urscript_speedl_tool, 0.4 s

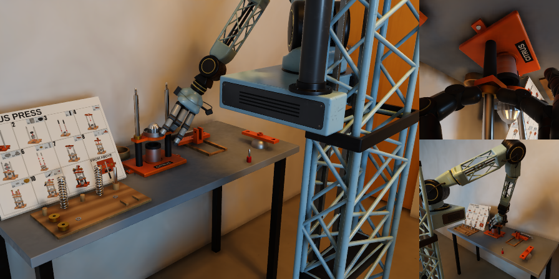R -147 500 1513, -59 81 -8, 14 0 -99, 20, tips 0 -23 157, 30 95 176, 0 21 160, -30 94 177. Base. Camera 629, 0 34 94, 100 -1 0

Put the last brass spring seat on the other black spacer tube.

speedl(in_tool([0.000, 0.000, 0.000, 0.00, 0.00, 0.00]), a=5)
rq_move(217)
set_thumb([0.000, -0.009, 0.002])
set_index([0.000, 0.000, 0.000])
set_middle([0.000, 0.013, 0.005])
set_ring([0.000, 0.000, 0.000])
set_base([0.000, 0.000, 0.000])
